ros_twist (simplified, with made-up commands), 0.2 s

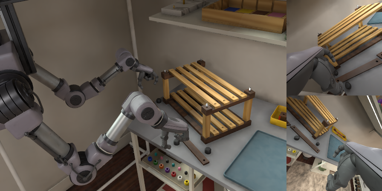R 510 -305 233, 2 -17 -98, 100 6 1, 37, tips 15 12 114, 24 85 121, 5 43 75, -11 40 66, -27 37 60. L 637 226 181, 1 -8 -100, -100 -2 -1, 41, tips 15 -7 122, 24 -82 118, 5 -43 74, -11 -40 66, -27 -38 60. Base. Camera 160 -950 924, 30 79 -54, 91 -41 -11

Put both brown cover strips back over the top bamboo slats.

right_twist: {linear: {x: 0.131, y: 0.130, z: -0.146}, angular: {x: 0.25, y: -0.02, z: -0.14}}
right_gripper: {position: 0.028}
right_thumb: {thumb_x: 0.000, thumb_y: 0.007, thumb_z: -0.004}
right_index: {index_x: -0.003, index_y: -0.033, index_z: -0.037}
right_middle: {middle_x: 0.000, middle_y: 0.000, middle_z: 0.000}
right_ring: {ring_x: 0.000, ring_y: 0.000, ring_z: 0.000}
right_little: {little_x: 0.000, little_y: 0.000, little_z: 0.000}
left_twist: {linear: {x: 0.022, y: -0.040, z: -0.118}, angular: {x: -0.05, y: -0.01, z: 0.07}}
left_gripper: {position: 0.030}
left_thumb: {thumb_x: 0.001, thumb_y: -0.034, thumb_z: -0.035}
left_index: {index_x: 0.002, index_y: 0.008, index_z: -0.011}
left_middle: {middle_x: 0.000, middle_y: 0.000, middle_z: 0.000}
left_ring: {ring_x: 0.000, ring_y: 0.000, ring_z: 0.000}
left_little: {little_x: 0.000, little_y: 0.000, little_z: 0.000}
cmd_vel: {linear: {x: -0.002, y: 0.001}, angular: {z: 0.00}}
